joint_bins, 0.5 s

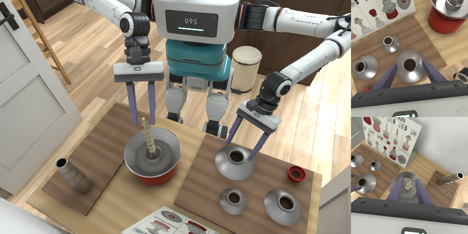R joints 127 18 -111 86 -79 64 -130, 593 -33 1071, 51 14 -85, 27 -96 0, 40. L joints 116 67 -124 116 -95 50 -160, 501 262 879, 40 -24 -88, -50 -86 0, 84. Torso joints 300. Base. Camera 945 195 1587, -58 -22 -78, -28 96 -6

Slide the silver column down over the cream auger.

137 138 132 124 135 143 122 80 128 128 128 128 128 128 128 167 128 128 128 128
